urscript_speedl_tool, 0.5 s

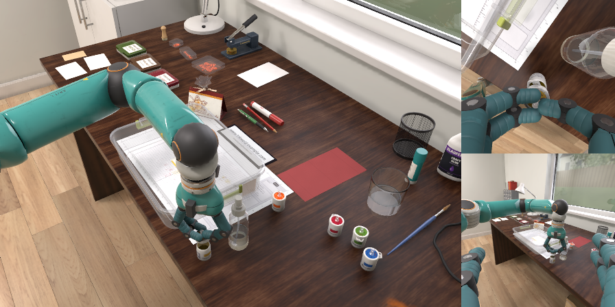R -193 430 185, 10 7 99, 99 -11 -10, 126, tips 0 -75 146, 12 74 147, -12 74 147. L -63 659 527, 0 100 0, 92 0 -38, 0, tips 0 8 129, 12 -5 131, -12 -3 129. Camera 724, -1 64 76, 100 1 0

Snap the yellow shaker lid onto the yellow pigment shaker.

speedl(in_tool([0.000, 0.000, 0.000, 0.00, 0.00, 0.00]), a=5) # right
rq_move(0) # right
set_thumb([0.000, 0.000, 0.000]) # right
set_index([0.000, 0.000, 0.000]) # right
set_middle([0.000, 0.000, 0.000]) # right
speedl(in_tool([0.000, 0.001, 0.030, 0.00, 0.00, 0.00]), a=5) # left
rq_move(255) # left
set_thumb([0.000, 0.000, 0.000]) # left
set_index([0.000, 0.000, 0.000]) # left
set_middle([0.000, 0.000, 0.000]) # left
